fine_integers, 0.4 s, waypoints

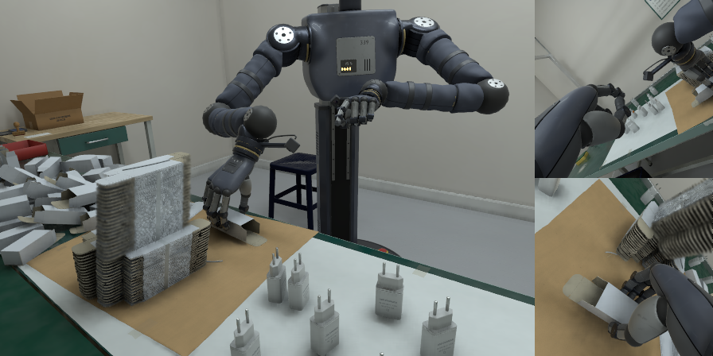R 590 -413 34, -8 -9 -99, 74 -68 0, 39, tips 15 18 125, 20 71 125, 4 71 125, -12 70 122, -28 68 109. L 477 -120 173, 61 -29 -74, -60 44 -67, 0, tips 33 -78 94, 28 -110 121, 6 -40 64, -10 -37 59, -22 -37 55. Camera 1337 -376 374, -95 6 -32, 8 100 -6
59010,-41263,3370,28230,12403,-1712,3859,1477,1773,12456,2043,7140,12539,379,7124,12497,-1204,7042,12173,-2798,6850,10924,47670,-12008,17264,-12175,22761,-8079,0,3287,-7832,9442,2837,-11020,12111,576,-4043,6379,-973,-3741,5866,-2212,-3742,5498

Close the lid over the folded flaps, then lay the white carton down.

59018,-41262,3392,28232,12402,-1713,4886,1458,1185,12454,2045,7801,12535,377,7828,12497,-1208,7896,12179,-2799,7696,10924,47665,-12009,17263,-12175,22761,-8077,0,3295,-7845,9425,2880,-11014,12147,575,-4064,6342,-980,-3747,5857,-2170,-3756,5507
